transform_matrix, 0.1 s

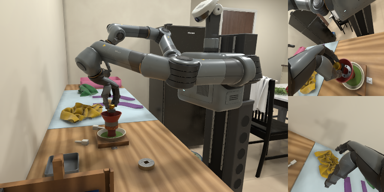R 448 -425 1087, -1 0 -100, 87 -50 -1, 96, tips 17 -13 122, 29 106 123, 6 107 125, -13 40 67. L 498 -119 969, -2 -3 -100, 87 50 -3, 28, tips 17 -24 123, 26 -69 125, 6 -69 125, -13 -40 67. Base. Camera 805 707 1204, -48 -85 -22, -87 49 1
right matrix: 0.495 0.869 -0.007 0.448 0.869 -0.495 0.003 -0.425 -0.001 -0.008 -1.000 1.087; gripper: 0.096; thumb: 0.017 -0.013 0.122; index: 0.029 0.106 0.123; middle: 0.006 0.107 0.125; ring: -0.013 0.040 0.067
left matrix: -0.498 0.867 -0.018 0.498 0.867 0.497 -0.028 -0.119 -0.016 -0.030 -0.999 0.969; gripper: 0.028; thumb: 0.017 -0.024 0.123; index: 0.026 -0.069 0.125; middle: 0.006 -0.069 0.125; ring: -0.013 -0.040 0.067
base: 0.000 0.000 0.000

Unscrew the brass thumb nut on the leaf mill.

right matrix: 0.495 0.869 -0.007 0.447 0.869 -0.495 0.004 -0.424 0.000 -0.008 -1.000 1.088; ring: -0.013 0.040 0.066
left matrix: -0.380 0.925 -0.011 0.498 0.925 0.380 -0.009 -0.118 -0.004 -0.014 -1.000 0.969; gripper: 0.022; thumb: 0.017 -0.025 0.123; index: 0.025 -0.065 0.125; middle: 0.006 -0.064 0.125
